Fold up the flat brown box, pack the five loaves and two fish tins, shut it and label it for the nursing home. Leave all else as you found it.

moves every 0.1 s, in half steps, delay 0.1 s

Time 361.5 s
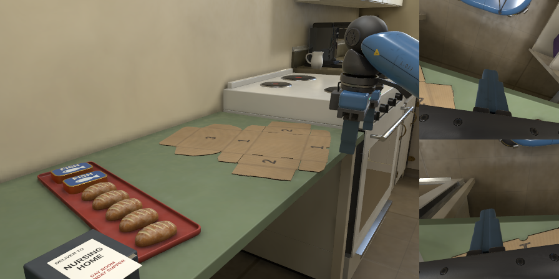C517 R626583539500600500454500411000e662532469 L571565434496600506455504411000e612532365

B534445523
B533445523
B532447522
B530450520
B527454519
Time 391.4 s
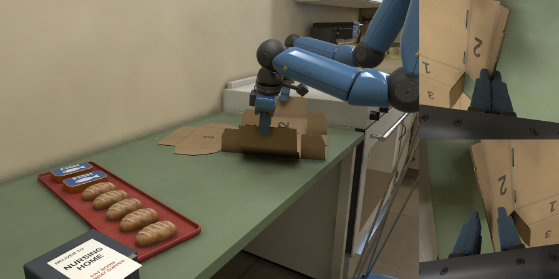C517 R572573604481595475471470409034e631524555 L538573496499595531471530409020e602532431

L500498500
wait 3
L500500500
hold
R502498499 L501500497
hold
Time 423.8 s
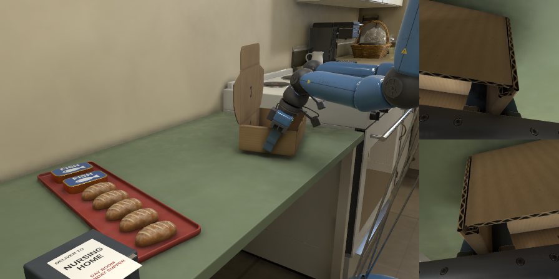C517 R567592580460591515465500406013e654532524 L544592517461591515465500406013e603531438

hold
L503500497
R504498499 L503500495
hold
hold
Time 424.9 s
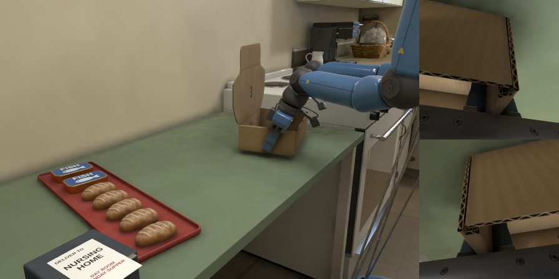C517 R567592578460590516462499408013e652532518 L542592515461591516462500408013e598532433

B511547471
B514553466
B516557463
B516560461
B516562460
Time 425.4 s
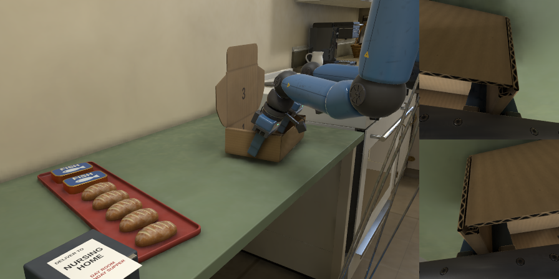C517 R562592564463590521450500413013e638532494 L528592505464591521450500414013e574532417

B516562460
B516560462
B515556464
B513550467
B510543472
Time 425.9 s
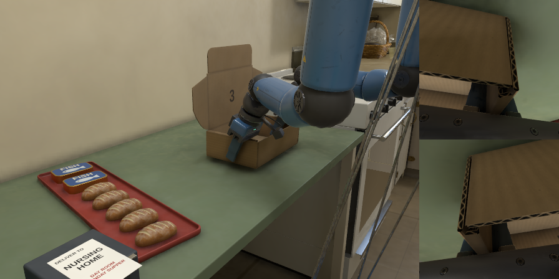C517 R554592550467591527438500422013e620532470 L512592497468591526438500422013e545532403

B508535478
B506525484
B504515490
hold
hold
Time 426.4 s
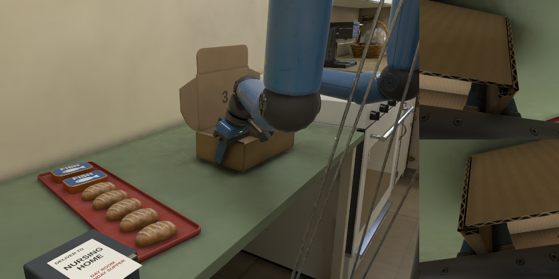C517 R551592545468591528434500425013e613532461 L506592494469591528434500425013e534532399

hold
hold
hold
hold
R500498466500496500500 L507500462500496500500 B500500500
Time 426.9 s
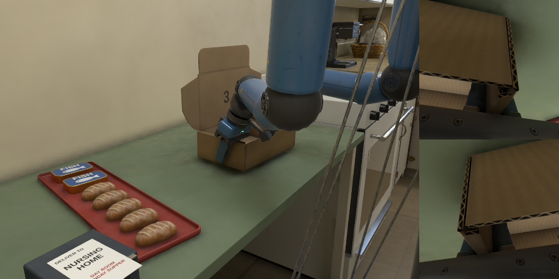C517 R551592546468591528434500425013e613532462 L507592495469591528434500425013e534532399

R503498438500492500500 L516500427500492500500
R506498427500492500500 L521498415501490502500
R507498424500492500500 L520498413501490502500
R503500425500492500500 L518498414500492500500
R499500427499492498500 L515500417500492500500
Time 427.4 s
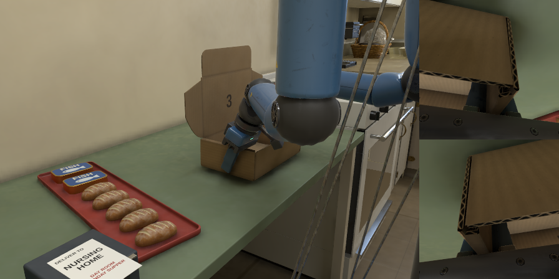C517 R553592526466590526440500420013e623531450 L512592472467591526440500420013e536532378

R500500429499492498500 L516502419500492500500
R502502434498492501500 L516502425501492502500
R502510460 L510510455
R501518485500498500513 L504518486501498502513
R499516498 L500514500
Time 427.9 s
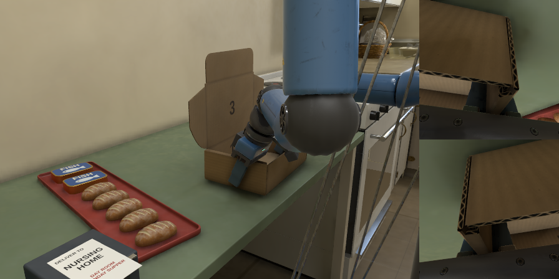C517 R553594513465590524444501417013e631529445 L515594457465591524444501417013e536530364

R499506503
L499504503500500500500
hold
hold
hold
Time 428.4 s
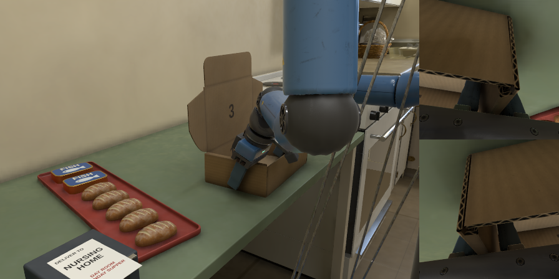C517 R553595513465591524444500417026e631529445 L515594457466591524444501417026e536530364

hold
R500464500 L498466501
R500426500500500500503 L497428499501500502540
R501410502500498500500 L498412492501498502540
R500414506499492498500 L496416476500492500540
R501436515500482494500 L493440446501484496540
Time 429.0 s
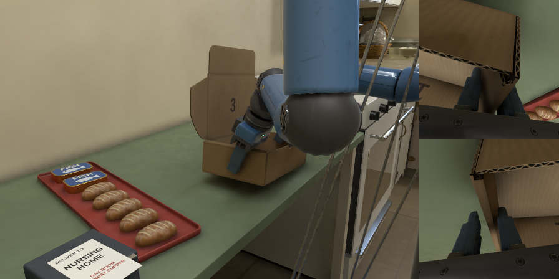C517 R553582513465591524445500417029e632529444 L515582457465591524445501417026e536529362

R503462522503472491500 L485468416501476491540
R506476532505466488500 L465488404499470490525
R512482542508466487500 L444496400499468490500
R500500500500500500500 L503500503502502499500
R499498503502500499504
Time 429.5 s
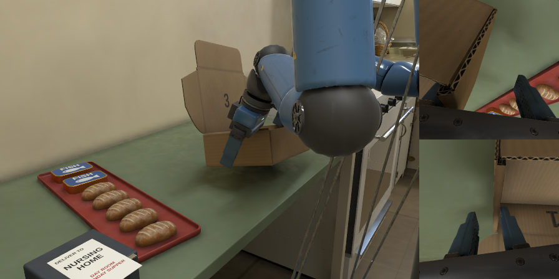C517 R551571512463592512461497408033e626530448 L513573445467592519456503410078e538527355

hold
hold
hold
hold
L497502497500498500500
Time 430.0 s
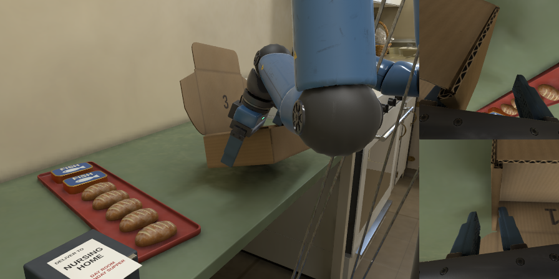C517 R551570512463592512461497408031e626530448 L513573446468592521456505410076e538526354

R502502506502500499500
L499500498
hold
R501502504502500499491 L497504499
R501502510502502499500 L495514504500502500500
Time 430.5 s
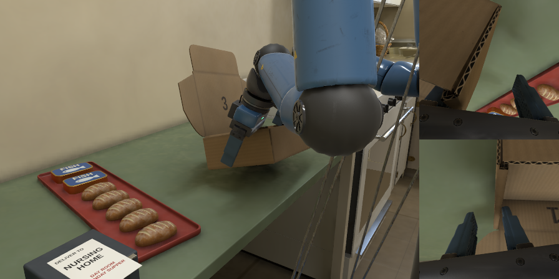C517 R551570513463592513461497408039e626530448 L513572446468592520456505410075e538526354

R499504517502504499500 L491522511500504500500
R498506520502504499500 L490526514500504500500
R500506521501504497500 L489528512500502500500
R500504521501506497500 L487528513500504500500
R499504521 L487528513
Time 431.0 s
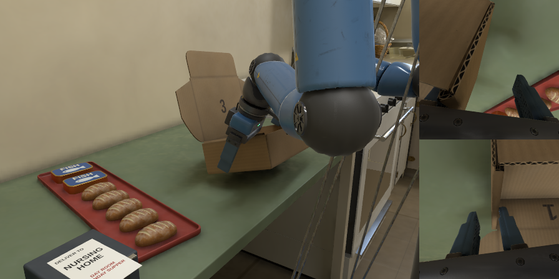C517 R550571516463592513458496409031e624531450 L511578450468592521453504412076e539528358

R499506521504504499500 L489528512500504500500
R500506521504506499500 L489528512
R503508516 L494526506502502499500
R506510511502502499500 L498524501
R510512505 L504524492500500500500
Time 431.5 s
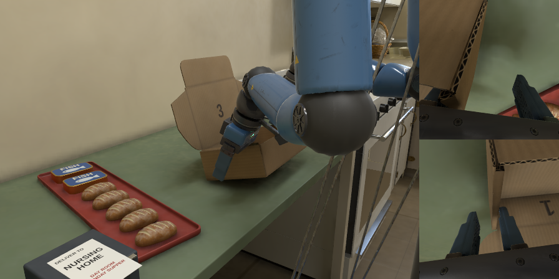C517 R549573519464592515455497411032e622531451 L509585453469592523450505414076e540529361

R513514502 L509522489
R515514499 L510524486
R515514499 L508524485
R513514500 L508522485
R513514500 L508522487
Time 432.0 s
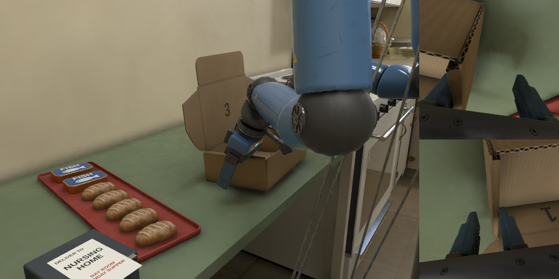C517 R552577518463592515455496411032e624531448 L512590452469592524450505414076e539528359

R513514500 L506522487
R510514499 L508522487
R506508498 L508516493
R501506497 L507510502
R497504497 L507506508
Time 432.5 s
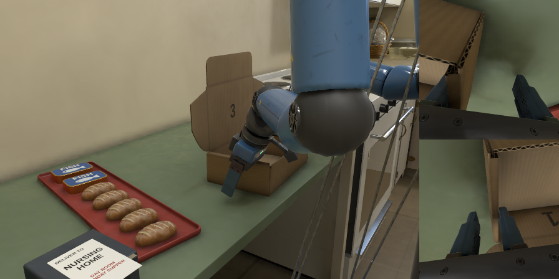C517 R554579517464592515455497411030e626530446 L514594451469592523450505414075e537528359

R496502495 L508504512
hold
hold
hold
hold
hold
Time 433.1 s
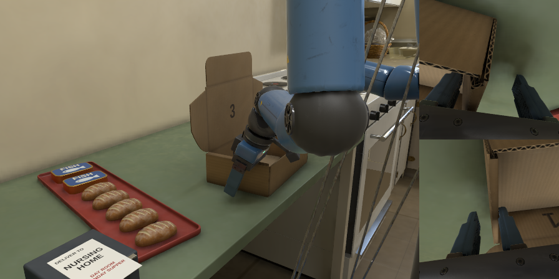C517 R553580516464592516455498411030e626530446 L516594453469592523450505414075e537528360

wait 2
R496474495 L500472500
R496450493 L503440501
R499450503501490497500 L503418501
R501462516502478493500 L499410498
R502472527503470491500 L486414483499494498500
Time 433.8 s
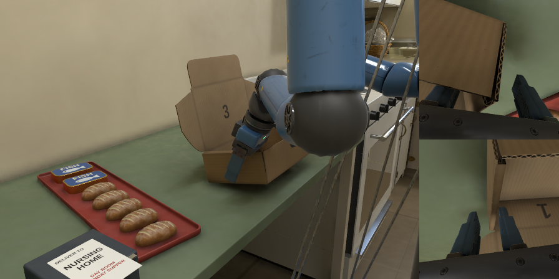C517 R553572515464592515457498410030e626530447 L516583453470592523450505414075e537528359

R503480528503466491500 L470428466499486496500
R505484528503466491500 L451450447500478494500
R507484527505466488500 L437468434501472491500
R504484526505464488500 L423486432499470492500
R504484526503464491500 L415500439499470492500
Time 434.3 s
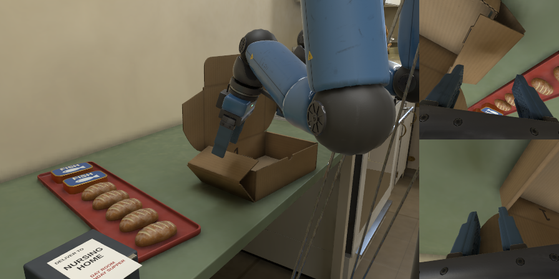C517 R554565524470595507491505400030e615532459 L504565440472594518467508406075e549526356

R505484528503466491500 L410504458499468492500
R504484530505466488500 L409502479499468492500
R504486530505466488500 L405500506501470491500
R503484528505466490500 L404500527501470491500
R502484527508466493500 L405500539499470492500
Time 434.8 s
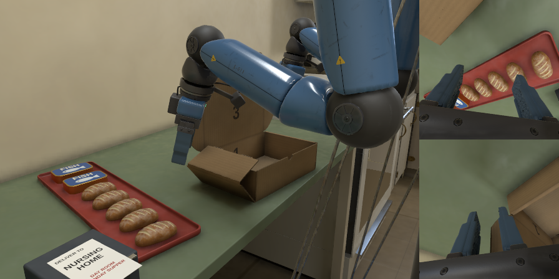C517 R555561531478597502522507403030e609532467 L482565433476596512493511401075e551530372

R502484527513468496500 L405498546499470492500
R505484528516468497500 L406496547499472492500
R505482528516468497500 L406494547501472491500
R505482528516468493500 L408496547501470491500
R505484528516468491500 L408498547501470491500
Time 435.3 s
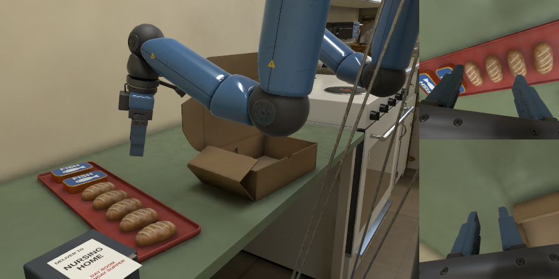C517 R556556539482598508555517418030e606532473 L452565447483598506526510404075e520530399

R504486526514468491500 L410508546501472491500
R504484526514468491500 L415522542501472491500
R504484526515468489500 L423544540501470491500
R506486523513470489500 L430560536501470491500
R502490514508482493500 L440562530502474493500
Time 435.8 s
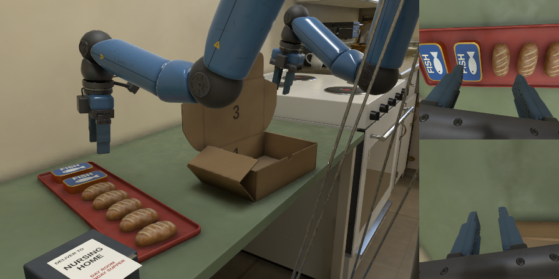C517 R558552546487598516577521440030e604531476 L431570458491600503550507414075e501522411

L448558527503478495500
L459546522501482496500
R502500499 L480522511
L497506503
hold
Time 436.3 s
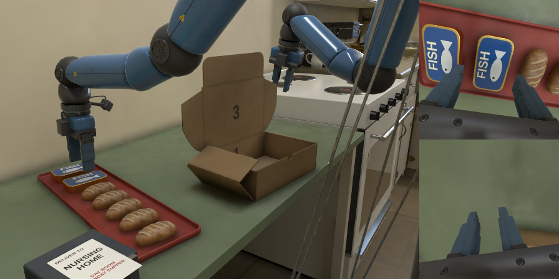C517 R558551548488597519582520447030e603531477 L418583464497600502566503425075e486510420

hold
hold
R505504488497512505504 L522490482504510501505
R511508475495524510500 L547478464511520501500
R517508467495530510500 L560472453513526500500
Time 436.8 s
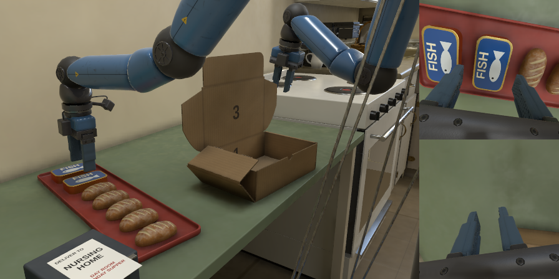C517 R558552546487597518578522441030e605531474 L421582462496600504561506421075e493517414

R518506465495532510500 L564468450513528502500
R517508467495532512500 L566468449513528502500
R515510470495532512500 L564470452511528501500
R515512468493534511500 L561474455511530501500
R515510468493534511500 L562478459513530500500
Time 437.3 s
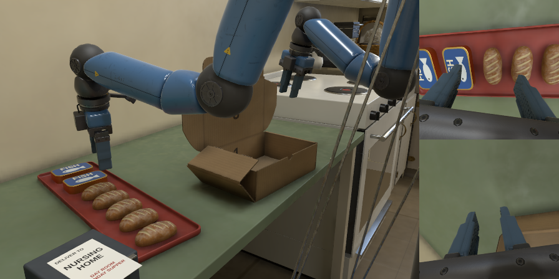C517 R563555537482597518554525420034e612532464 L438573448497598517539517409080e511528400

R517510467493532511500 L563480461513528500500
R519510467495532512500 L562484463513528500500
R519510467495532512500 L560490466513528500500
R517510467493532511500 L558494471513528500500
R515510468493532511500 L557496475513528500500
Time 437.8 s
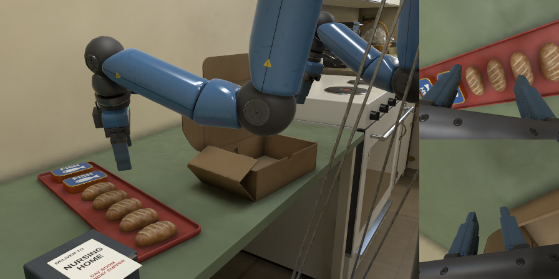C517 R567557529478596519526525407034e618532454 L454569439502596529515528405080e524532392

R513510468495534510500 L555498476511528501500
R511512469495534510500 L555500476511528501500
R507512468494532513500 L556498478513528500500
R500514468494532513500 L556498486513528502500
R494516468495532510500 L555500495513528502500
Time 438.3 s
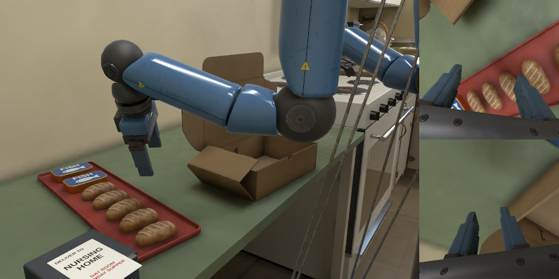C517 R571561519474594522489519403034e626529440 L471568432511591539486541410080e540532385

R486518471495532510500 L552502506513528500500
R480520471494534513500 L551504515513528500500
R474522471494534513500 L552506525511528501500
R470524472495532512500 L552506531511528501500
R469524470494532513500 L549506534513528502500
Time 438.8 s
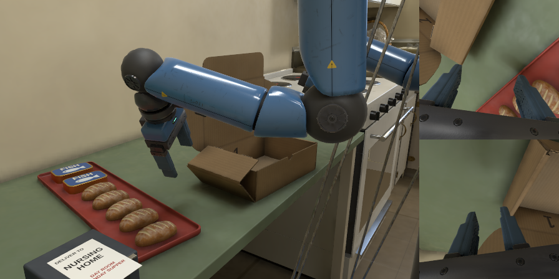C517 R565566511471592526456511411034e636526438 L486569436521586545462550422080e548531382

R467522471494532513500 L549506534513528502500
R467522471493534511500 L552506536513528500500
R467524471493534511500 L550506536513528500500
R477516480497522509500 L533504525511520501500
R491506492499508504500 L513500508
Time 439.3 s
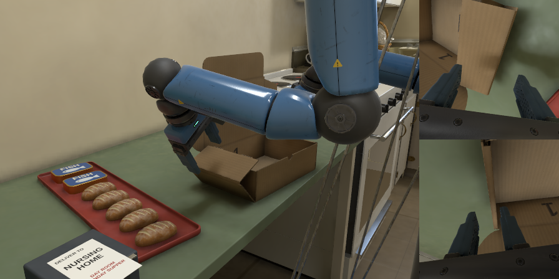C517 R557573503470591530431501428034e643525445 L499571445533581548443558441080e550531379

R499500498498502501500
hold
R500500500500500500496 L500500500
R501528502 L503506503499500498500
R503564501500500500489 L506516504
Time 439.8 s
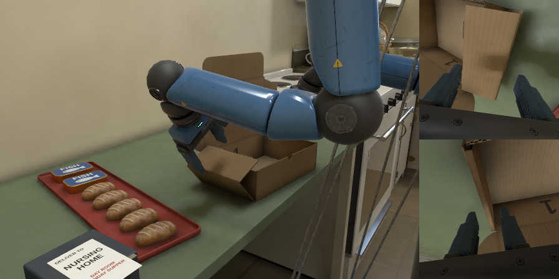C517 R556574502470590530429500429034e643525445 L500571446534580549443559443080e550531379

R503580501 L506520506501502496500
R503580501 L508520506
R503568501 L506520506501502496500
R502556499 L508520506501502496490
R500534500 L514520512501502496500
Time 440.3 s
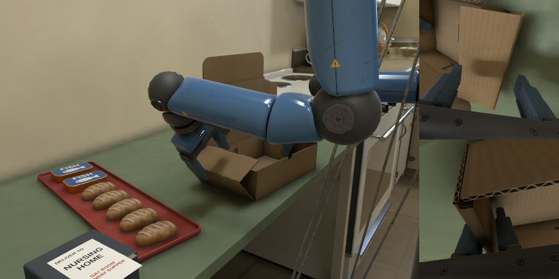C517 R557595503470591530429500429023e642526445 L502577448538579549444561444080e549531379

R502520499 L525522524502502493486
L524516528
L518504524501500497488
L521498525501494508500
L526494529499488523500
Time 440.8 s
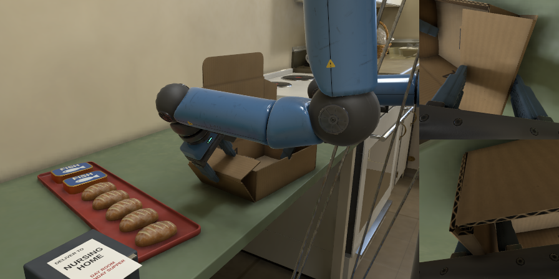C517 R557595502471591529429500429023e641526445 L508581452541577549446564445065e549531378

L525494525497486530500
L519496521498486532500
L511502515498486534497
L505506509498488532500
L501510504496490533497
